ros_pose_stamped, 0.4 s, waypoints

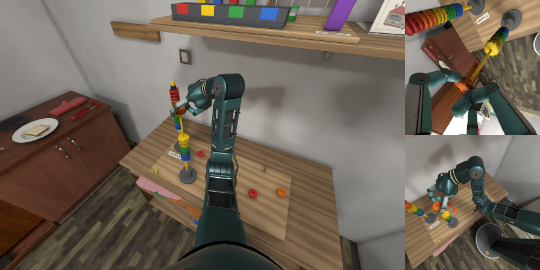R 510 287 484, -6 63 -78, -88 -40 -25, 48, tips 0 -31 141, -19 -11 99, -38 22 153. Base. Head 23 45. Camera 105 33 831, 65 28 -70, 40 -92 0
pose: {position: {x: 0.5103, y: 0.2870, z: 0.4840}, orientation: {x: -0.812, y: 0.479, z: 0.198, w: 0.269}}
gripper: {position: 0.0480}
thumb: {thumb_x: 0.0000, thumb_y: -0.0310, thumb_z: 0.1413}
index: {index_x: -0.0186, index_y: -0.0108, index_z: 0.0992}
middle: {middle_x: -0.0384, middle_y: 0.0221, middle_z: 0.1531}
base: {forward: 0.0000, left: 0.0000, turn_left: 0.000}
head: {pan: 0.408, tilt: 0.780}

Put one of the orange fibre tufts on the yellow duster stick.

pose: {position: {x: 0.5084, y: 0.2858, z: 0.4176}, orientation: {x: -0.769, y: 0.544, z: 0.184, w: 0.280}}
gripper: {position: 0.0327}
thumb: {thumb_x: 0.0000, thumb_y: -0.0286, thumb_z: 0.1406}
index: {index_x: -0.0183, index_y: -0.0111, index_z: 0.0992}
middle: {middle_x: -0.0342, middle_y: 0.0202, middle_z: 0.1524}
